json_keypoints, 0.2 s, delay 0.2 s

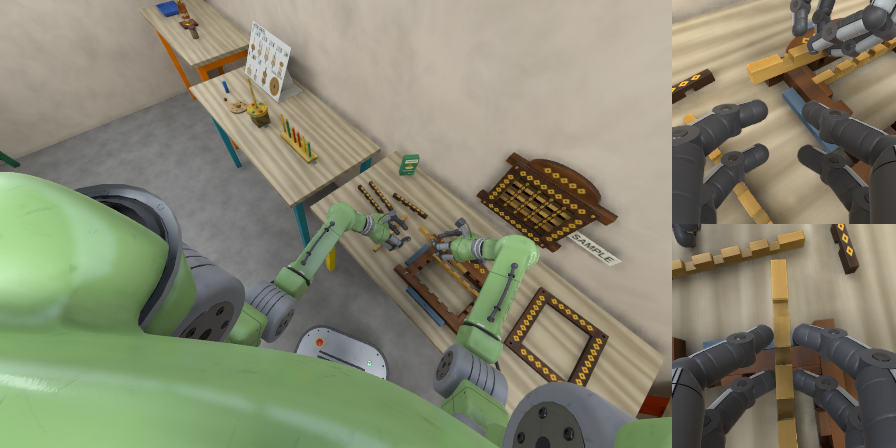R 533 -182 102, 34 44 -83, 81 -59 2, 13, tips 18 -14 147, 18 15 147, -18 12 145, -18 -12 146. L 516 -54 106, 35 -74 -58, -91 -42 0, 23, tips 18 20 147, 18 -19 146, -18 -19 147, -18 19 147. Base. Camera 96 23 835, 46 17 -87, 35 -94 0
{"right": {"points": [492.0, -234.4, 201.3, 519.9, -172.1, 101.2, 546.5, -191.7, 101.9], "thumb": [18.4, -14.5, 146.8], "index": [18.4, 14.6, 146.7], "middle": [-18.4, 11.6, 145.3], "ring": [-18.4, -12.1, 145.5]}, "left": {"points": [474.5, 34.9, 175.2, 496.6, -63.2, 106.2, 535.5, -44.9, 106.2], "thumb": [18.4, 19.6, 146.8], "index": [18.4, -19.4, 146.5], "middle": [-18.4, -19.0, 146.8], "ring": [-18.4, 18.9, 146.6]}, "base": [0.0, 0.0, 0.000]}

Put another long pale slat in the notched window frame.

{"right": {"points": [415.2, -284.3, 182.5, 445.8, -224.4, 81.8, 472.8, -242.8, 84.4], "thumb": [18.4, -14.3, 146.8], "index": [18.4, 14.5, 146.7], "middle": [-18.4, -3.4, 138.8], "ring": [-18.4, 3.3, 138.9]}, "left": {"points": [474.4, 34.8, 175.4, 496.5, -63.2, 106.3, 535.3, -45.0, 106.2], "thumb": [18.4, 19.5, 146.8], "index": [18.4, -18.6, 146.4], "middle": [-18.4, -18.9, 146.9], "ring": [-18.4, 18.7, 146.2]}, "base": [0.1, 0.0, 0.000]}
